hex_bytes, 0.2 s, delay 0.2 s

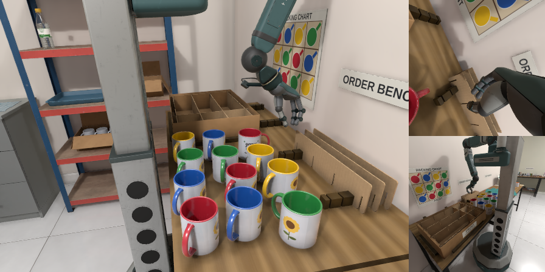R 266 295 746, 12 95 -29, 92 0 38, 18, tips 15 30 124, 22 63 125, 5 63 125. Base. Camera 442, -2 41 91, 100 5 0

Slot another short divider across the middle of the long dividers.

6318C28DE8467FA8DED18800800800800800800800800800800800800
